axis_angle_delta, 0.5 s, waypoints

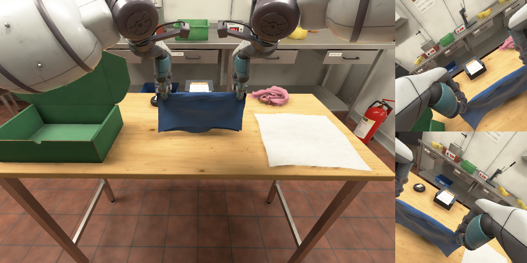R 795 -126 160, 1 1 -100, 100 -2 1, 0, tips 21 47 154, 31 61 154, 6 61 154. L 797 100 159, 1 0 -100, -100 1 -1, 0, tips 22 -47 154, 31 -63 155, 5 -56 152. Base. Head 0 37. Camera 262 0 413, 80 0 -60, 0 -100 0

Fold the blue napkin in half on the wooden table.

right position: -4.9 0.0 0.3; rotation: -0.58 0.77 0.26 0.1; thumb: 0.5 3.6 -1.6; index: -0.3 -2.2 -1.0; middle: 0.0 -1.0 -0.5
left position: -4.9 0.1 0.3; rotation: 0.25 0.94 0.22 0.1; thumb: 0.3 -3.5 -1.6; index: -0.3 2.4 -1.1; middle: 0.2 0.6 -0.4
